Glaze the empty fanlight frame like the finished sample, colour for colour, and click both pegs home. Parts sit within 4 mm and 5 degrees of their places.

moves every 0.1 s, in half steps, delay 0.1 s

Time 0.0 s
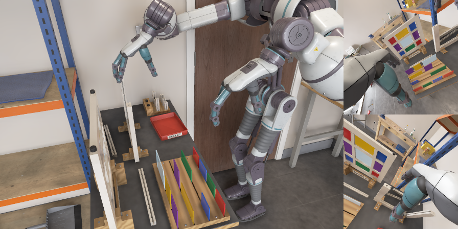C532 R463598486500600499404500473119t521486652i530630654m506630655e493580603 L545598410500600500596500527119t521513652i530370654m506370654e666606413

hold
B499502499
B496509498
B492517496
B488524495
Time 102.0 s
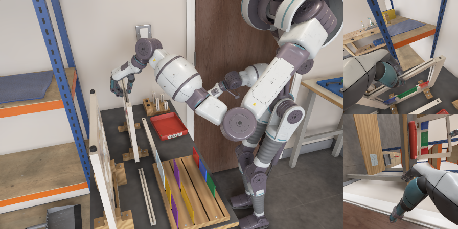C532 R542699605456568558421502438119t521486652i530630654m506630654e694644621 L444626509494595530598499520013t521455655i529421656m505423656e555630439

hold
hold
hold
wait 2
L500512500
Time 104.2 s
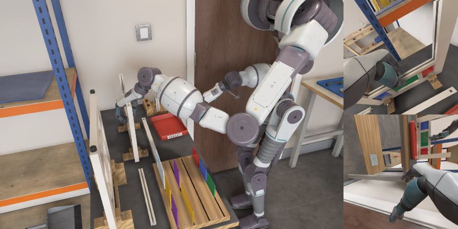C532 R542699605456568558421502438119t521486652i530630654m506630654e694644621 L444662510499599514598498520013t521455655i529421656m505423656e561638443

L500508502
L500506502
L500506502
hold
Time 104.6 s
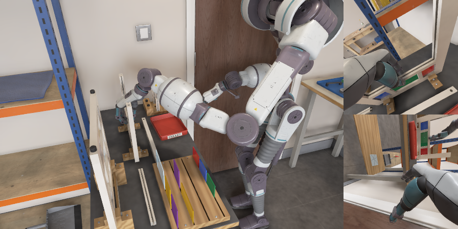C532 R542699605456568558421502438119t521486652i530630654m506630654e694644621 L444663510499599514598498520013t521455655i529421656m505423656e562638443

hold
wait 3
Lt502514500i500494500m500492500
Lt506511499i500492500m500490500
Lt508510499i500490500m500490499
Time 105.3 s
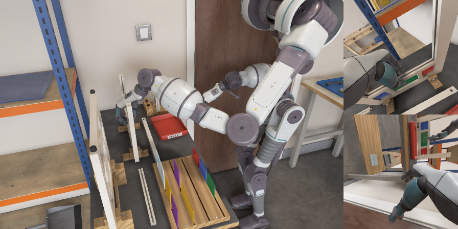C532 R542699605456568558421502438119t521486652i530630654m506630654e694644621 L444663510499599514598498520023t523461655i529418655m505418656e562639443

Lt502515499i500495500m500495500
L500500498t496507499i500501499m500501499
Lt494502499i500504499m501503499
hold
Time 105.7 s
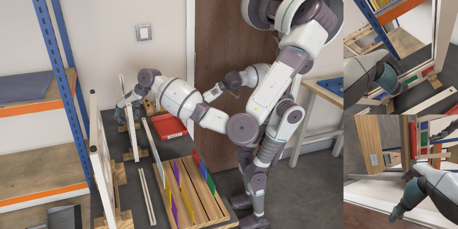C532 R542699605456568558421502438119t521486652i530630654m506630654e694644621 L444663510499599514598498520037t523472653i529415655m505415655e562639443

Lt498496500
Lm500501500
hold
hold
hold
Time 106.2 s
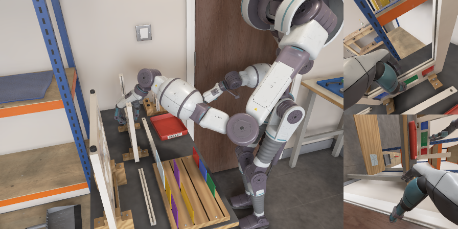C532 R542699605456568558421502438119t521486652i530630654m506630654e694644621 L444663510499599514598498520031t522468653i529416655m506416655e562639443

L500484500
L502466498
L514450490498500500500e494482482
L530448481e505484468
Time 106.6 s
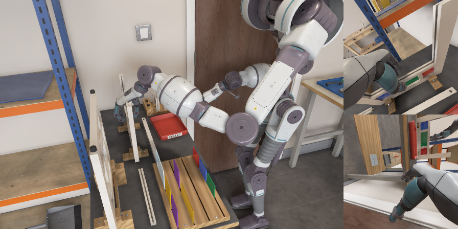C532 R542699605456568558421502438119t521486652i530630654m506630654e694645621 L445657510499599514598498520031t522468653i529416655m506416655e561637441

L553452461498500502500e527490453
L573466447e549498439
L583468440498498500500e559496433
L587472438498498500500e563492431
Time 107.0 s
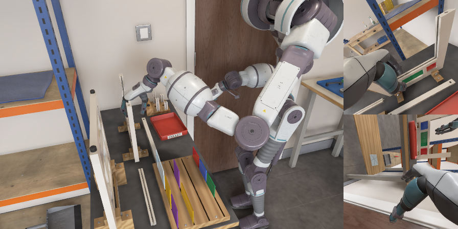C532 R542699605456568558421502438119t521486652i530630654m506630654e694644621 L459649500498599512598500521031t522468653i529416655m506416655e570635429

L583472434498498500500
L579478430496500500500
L572478421496500500500
L566482411498498500500
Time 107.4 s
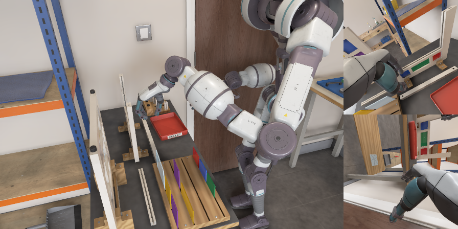C532 R542699605456568558421501438119t521486652i530630654m506630654e694644621 L476643485496599510598502522031t522468653i529416655m506416655e586632414

L556488405498498500500
L548494401496498500500e582450426
L538498397
L530502393496498500500
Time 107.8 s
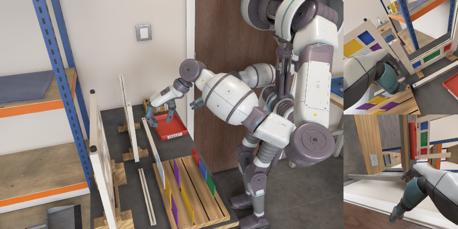C532 R542699605456568558421501438119t521486652i530630654m506630654e694644621 L487641464495600508597503523031t522468653i529416655m506416655e604622399

L526504393
L524506394496498502500
L522510392
L518516392496498502500
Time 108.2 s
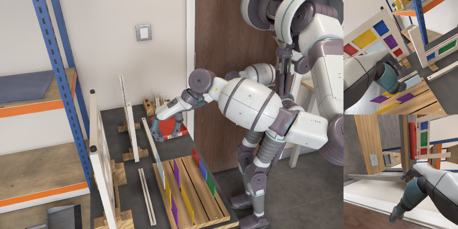C532 R542699605456568558421501438119t521486652i530630654m506630654e694644621 L493643441494600505597505524031t522468653i529416655m506416655e621608387

L514520392496498502500
L512524394496498502500e553424469
L508528394496498502500
L506532394496498502500
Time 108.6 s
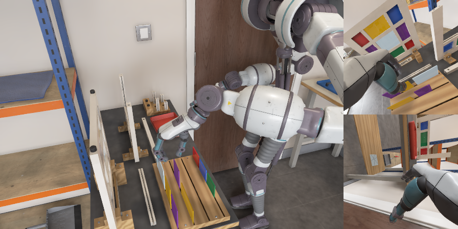C532 R542698605456568558421501438119t521486652i530630654m506630654e694645621 L495647417492600502597507525031t522468653i529416655m506416655e633592381

L504540396496498502500
L502536400494498504500
L502540412
L501546430496498502500
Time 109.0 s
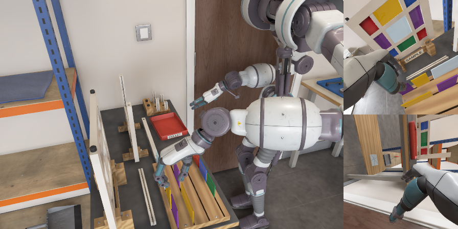C532 R542699605456568558421502438119t521486652i530630654m506630654e694644621 L496657394491600499596509526031t522468653i529416655m506416655e637585378

L501546460
L502540486
L500526498
L500512502
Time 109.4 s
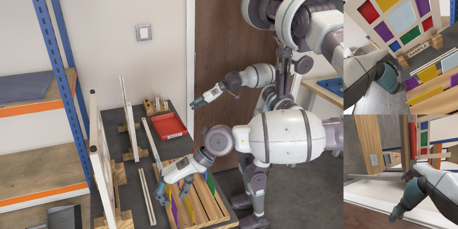C532 R542699605456568558421502438119t521486652i530630654m506630654e694645621 L496664391490600498596510526031t522468653i529416655m506416655e638588380

hold
hold
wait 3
L500508500
L500516502
